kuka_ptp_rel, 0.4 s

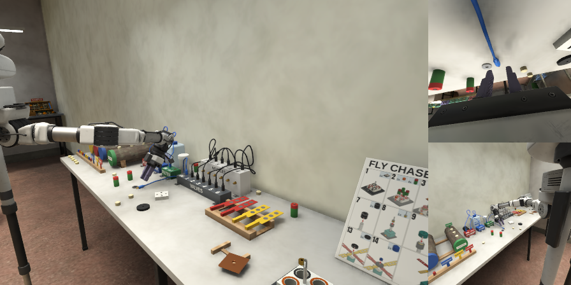R joints 27 86 -102 72 108 -110 30, 720 52 52, -57 -17 -80, 29 -96 0, 28. Torso joints 619. Base. Camera 597 -1282 504, 34 91 -22, 93 -36 -4

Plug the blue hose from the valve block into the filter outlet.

PTP_REL {A1 -1.66, A2 2.72, A3 -8.44, A4 -0.13, A5 5.12, A6 5.47, A7 -2.77}
SET_torso({t1 -3.5})
